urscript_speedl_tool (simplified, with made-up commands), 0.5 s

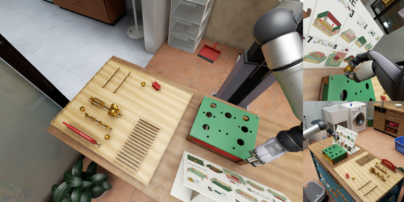R 352 579 79, 1 100 0, -92 0 -40, 18, tips 13 23 104, 20 53 105, 5 54 105, -9 36 47. Base. Camera 748, -2 88 48, 100 3 0

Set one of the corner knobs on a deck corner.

speedl(in_tool([0.010, -0.052, 0.041, 0.01, 0.00, 0.20]), a=5)
rq_move(245)
set_thumb([-0.002, 0.001, 0.000])
set_index([0.000, 0.000, 0.000])
set_middle([0.000, 0.000, 0.000])
set_ring([0.000, 0.002, -0.001])
set_base([0.000, 0.000, 0.000])
